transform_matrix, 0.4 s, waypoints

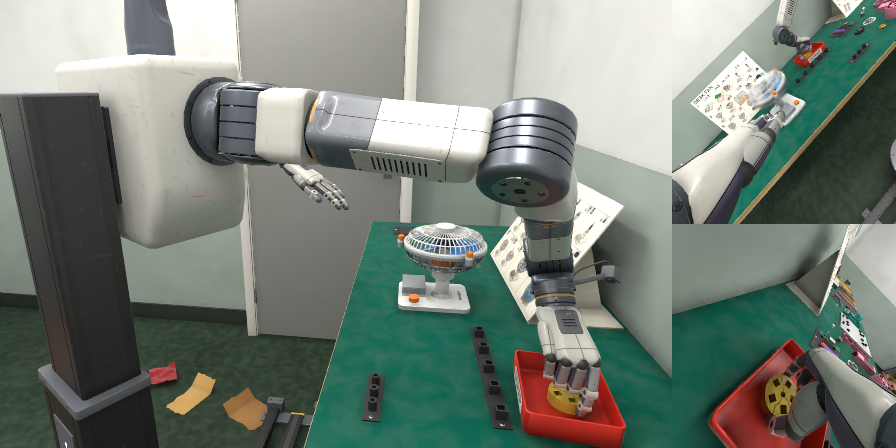R 365 -594 891, 0 0 -100, -76 -65 0, 37, tips 15 10 124, 15 80 125, 6 45 63, -10 43 56, -22 42 50. L 482 93 1048, -1 -3 -100, -27 96 -3, 29, tips 56 -104 74, 27 -143 97, 4 -153 102, -17 -142 101, -40 -122 85. Base. Camera -334 -716 1356, 72 63 -29, 65 -76 -1
right matrix: 0.647 -0.762 -0.003 0.365 -0.762 -0.647 0.002 -0.594 -0.003 0.001 -1.000 0.891; gripper: 0.037; thumb: 0.015 0.010 0.124; index: 0.015 0.080 0.125; middle: 0.006 0.045 0.063; ring: -0.010 0.043 0.056; little: -0.022 0.042 0.050
left matrix: -0.963 -0.269 -0.009 0.482 -0.269 0.963 -0.033 0.093 0.018 -0.029 -0.999 1.048; gripper: 0.029; thumb: 0.056 -0.104 0.074; index: 0.027 -0.143 0.097; middle: 0.004 -0.153 0.102; ring: -0.017 -0.142 0.101; little: -0.040 -0.122 0.085
base: 0.000 0.000 0.000

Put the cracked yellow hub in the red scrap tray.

right matrix: 0.648 -0.762 -0.002 0.365 -0.762 -0.648 0.002 -0.594 -0.003 0.000 -1.000 0.900; gripper: 0.042; thumb: 0.015 0.006 0.124; index: 0.015 0.084 0.125; ring: -0.010 0.044 0.055; little: -0.021 0.041 0.051
left matrix: -0.963 -0.269 -0.010 0.482 -0.269 0.963 -0.033 0.093 0.018 -0.029 -0.999 1.048; thumb: 0.056 -0.104 0.075; index: 0.026 -0.143 0.097; ring: -0.018 -0.145 0.097; little: -0.040 -0.123 0.085
